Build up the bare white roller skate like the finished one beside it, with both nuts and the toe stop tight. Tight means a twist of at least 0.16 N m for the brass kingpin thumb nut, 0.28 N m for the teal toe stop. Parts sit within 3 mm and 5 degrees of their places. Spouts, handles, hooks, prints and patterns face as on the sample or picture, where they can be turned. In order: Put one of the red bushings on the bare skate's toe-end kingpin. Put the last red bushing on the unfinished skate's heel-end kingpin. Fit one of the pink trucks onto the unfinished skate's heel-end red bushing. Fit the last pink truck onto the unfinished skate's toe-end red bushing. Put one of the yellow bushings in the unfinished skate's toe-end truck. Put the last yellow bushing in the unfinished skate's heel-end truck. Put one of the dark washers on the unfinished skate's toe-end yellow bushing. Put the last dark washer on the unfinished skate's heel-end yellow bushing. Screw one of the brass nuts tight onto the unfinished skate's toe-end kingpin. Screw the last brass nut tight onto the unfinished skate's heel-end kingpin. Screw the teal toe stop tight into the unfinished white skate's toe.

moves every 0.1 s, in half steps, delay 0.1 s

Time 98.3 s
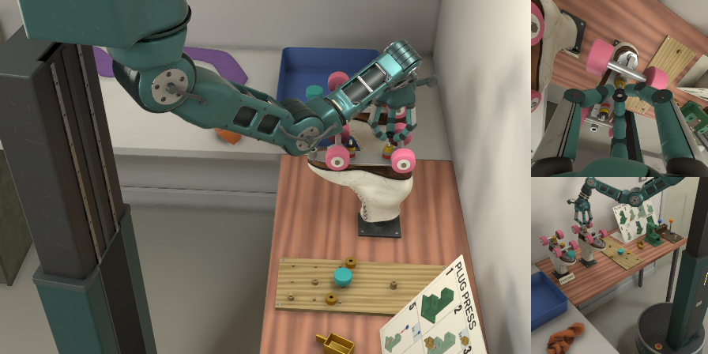C540 R572740578500600500485500401017t500483652i515509652m485509652e515698526

R502508499
R502516499
R499520498
R499518498
R500516500
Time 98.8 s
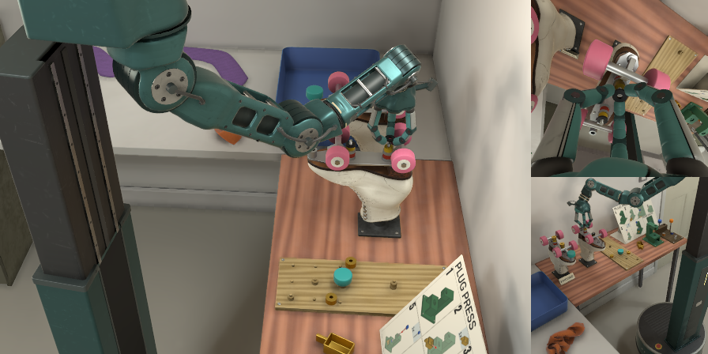C540 R572744578500600500485500401017t500483652i515509652m485509652e515699525

R500512500
hold
hold
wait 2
R500502500
R500506500
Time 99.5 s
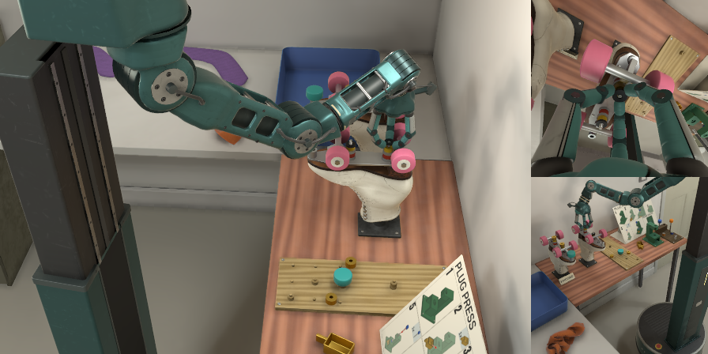C540 R572745578500600500485500401017t500483652i515509652m485509652e514699525

R500510500
R500508500
hold
hold
hold
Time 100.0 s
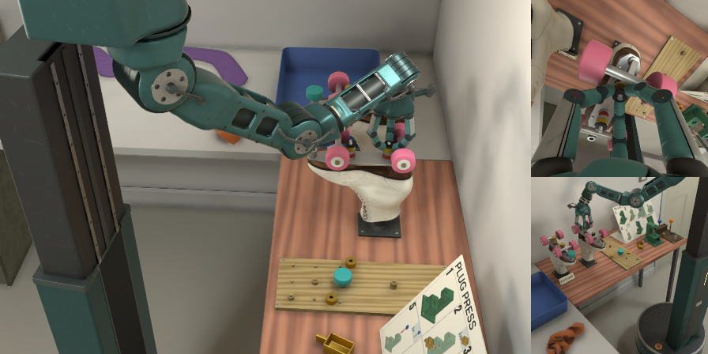C540 R572747578500600500485500401017t500483652i515508652m485509652e514699525

Rt500504498i495497497m506497497
R500498500t500499500i499500500m501500500
R500496500i501500500m499500500
R500494500t500499500i501501500m499501500
R500486500t500498500i502501500m498501500
R499474498501498502500t500498500i502501500
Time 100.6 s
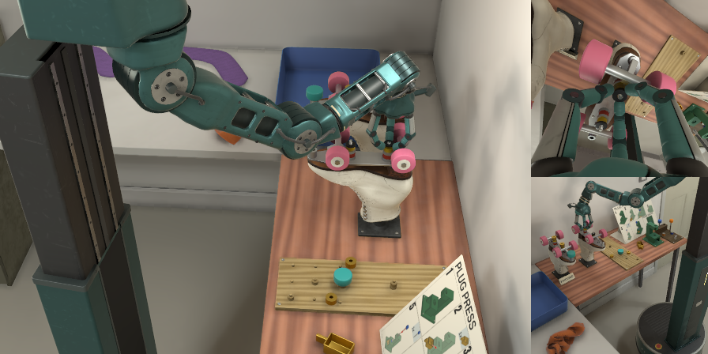C540 R572746578500600500485500401022t500481652i517510652m483510653e514699525

R492454493500492500500
R482444481500486500500m499501500
R466458453500476500500t500499500i501501500
R455486426498468501500
R454518409498466501500t500499500
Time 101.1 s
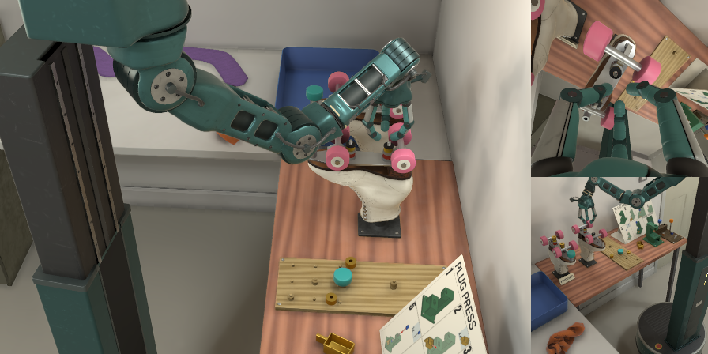C540 R566736569501600500501500400026t500479652i518511652m482511653e513703521

R460540407500466503500
R467558409500468503500m499500500
R472566415500468503500
R472574423498468501500
R472578428498468501500
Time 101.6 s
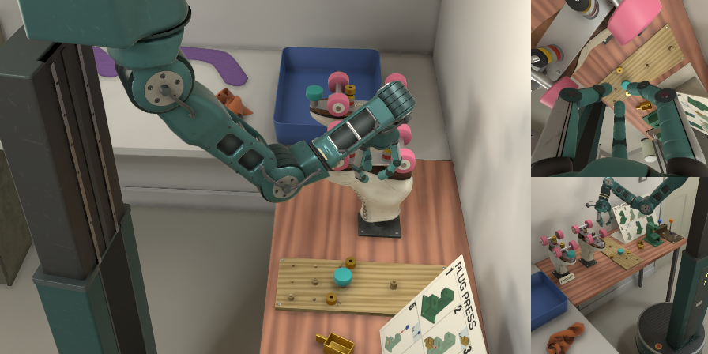C540 R557750547500600500530500405027t500478652i519511652m481511653e504714507

R470582432500468500500
R469586438500466500500
R466588443500466500500
R465590446498464501500
R464590447498464501500
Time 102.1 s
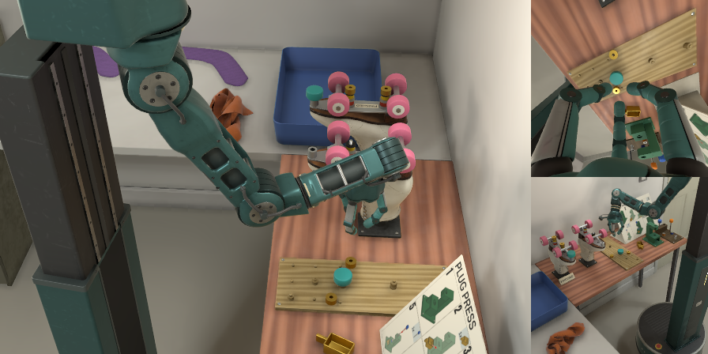C540 R549773531500600500557501418027t500478652i519511652m481511653e496721500

R463588450500464500500
R463584453500464500500
R467576455500464500500
R470564462500468500500
R477552470499474498500
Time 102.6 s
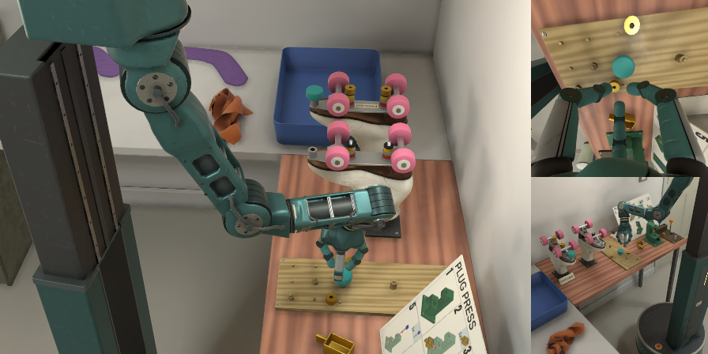C540 R540793519499600501579501439027t500478652i519511652m481511653e491723496

R483538478499480498500
R488526484500486500500
R493516491500492500500
R496508495500496500500
hold
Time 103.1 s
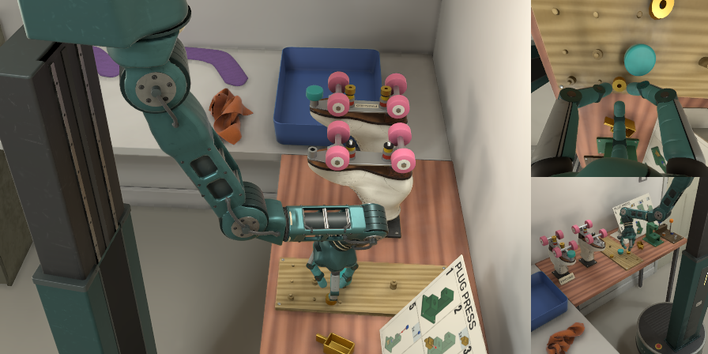C540 R537800515500600500586500449027t500478652i519511652m481511653e490724495

hold
hold
R503514500t500498500i502501500m498501500
R501528502
R500534500i502501500
R500532500
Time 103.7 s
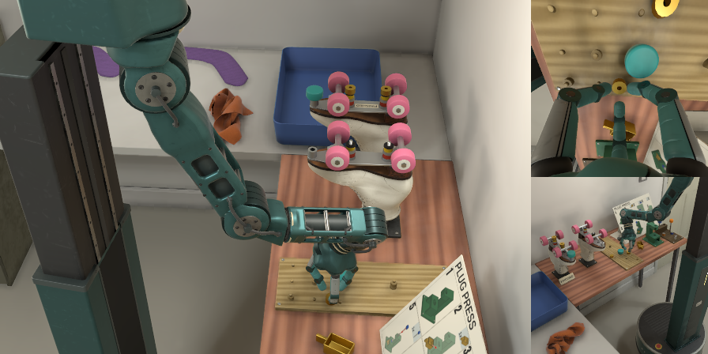C540 R537804515499600500586501449030t500477652i520512652m480512653e492723496

R502522499
R499512498
R500504500
hold
hold
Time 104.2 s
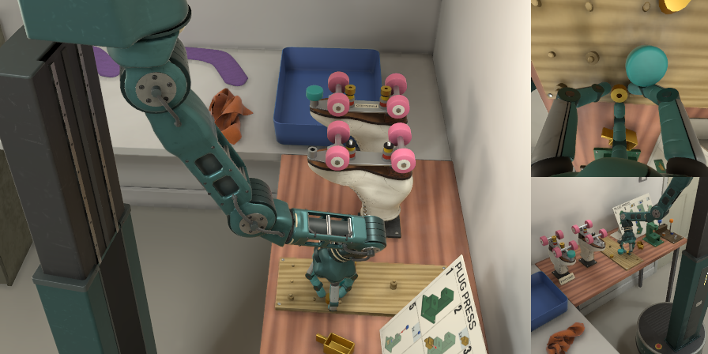C540 R537808515500600500586500449031t500476652i521512652m479512653e494722496

hold
Rt500504500i496498500m505497500
hold
Rt500504500i496498500m505497499
Rt500505500i496497500m506497499
Rt500501500i499499500m502499499
Rt500504498i494496497m507496497
Rt500508496i489493494m512493494
